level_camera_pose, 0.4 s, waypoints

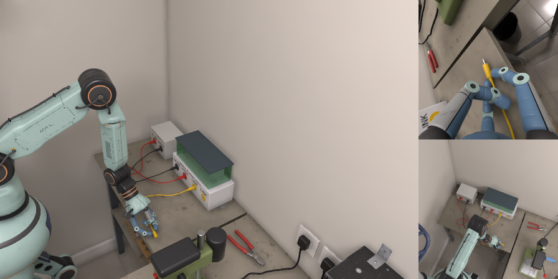R -152 1031 834, 55 73 -41, -59 68 43, 24, tips 0 29 102, 14 6 146, -15 6 145. Camera 1047, 3 58 81, 100 -6 0
R462758459555573459441568543024t500500500i500500500m500500500

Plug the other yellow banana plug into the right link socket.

R462759458555573459441568543034i504511503m498510504
